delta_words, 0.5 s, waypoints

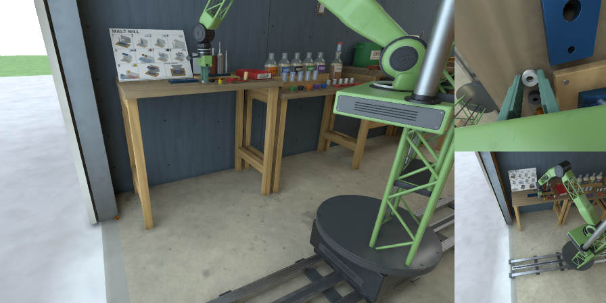R -120 217 1423, 0 100 0, -45 0 89, 26. Base. Camera 1018, 0 40 92, 100 -1 0

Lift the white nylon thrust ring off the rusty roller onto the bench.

R down 1 open 11 B500500500
